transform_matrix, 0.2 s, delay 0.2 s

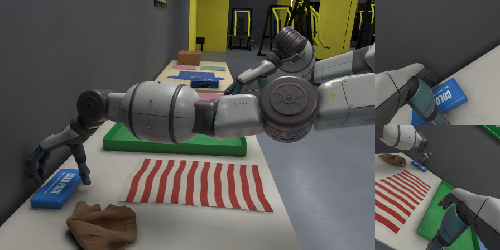R 561 -229 174, 0 0 -100, 100 1 0, 119, tips 21 -14 152, 30 130 154, 6 130 155. L 1094 77 39, 4 -1 -100, -100 -1 -4, 110, tips 21 7 153, 30 -123 155, 6 -123 154. Base. Camera 701 849 465, 6 -95 -32, -100 -7 2
right matrix: -0.008 1.000 0.003 0.561 1.000 0.008 0.000 -0.229 0.000 0.003 -1.000 0.174; gripper: 0.119; thumb: 0.021 -0.014 0.152; index: 0.030 0.130 0.154; middle: 0.006 0.130 0.155
left matrix: 0.005 -0.999 0.043 1.094 -1.000 -0.006 -0.010 0.077 0.011 -0.043 -0.999 0.039; gripper: 0.110; thumb: 0.021 0.007 0.153; index: 0.030 -0.123 0.155; middle: 0.006 -0.123 0.154
base: 0.000 0.000 0.000

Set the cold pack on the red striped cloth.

left matrix: 0.005 -0.999 0.042 1.093 -1.000 -0.006 -0.010 0.077 0.010 -0.042 -0.999 0.030; thumb: 0.021 0.007 0.154; middle: 0.006 -0.124 0.154
